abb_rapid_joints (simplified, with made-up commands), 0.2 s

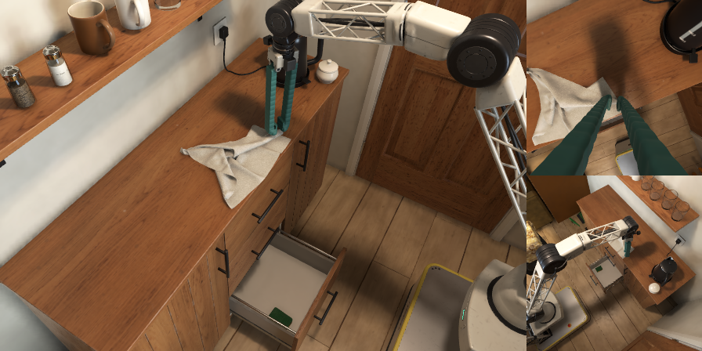R joints 3 35 70 0 75 27, 1012 -44 797, 1 1 -100, -49 -87 -1, 17. Torso joints 225. Camera 513 942 1822, 31 -57 -76, -86 -51 3
MoveAbsJ [2.8,34.8,70.2,0.4,74.6,26.7], v10, fine, tool0;
g_MoveTo 16.8;
Set_torso [224.8];

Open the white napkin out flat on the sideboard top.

MoveAbsJ [2.7,35.3,71.6,0.2,73.1,26.8], v100, fine, tool0;
